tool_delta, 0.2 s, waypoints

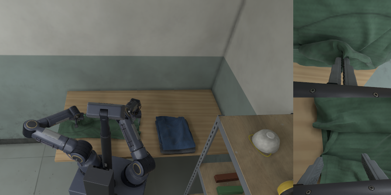R 16 1541 1285, 0 100 0, -99 0 -13, 75. L -428 1516 1262, -6 90 44, -99 0 -13, 4. Base. Camera 1603, 6 70 72, 100 -8 0

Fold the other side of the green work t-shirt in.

R500500500 L519501502500492500502
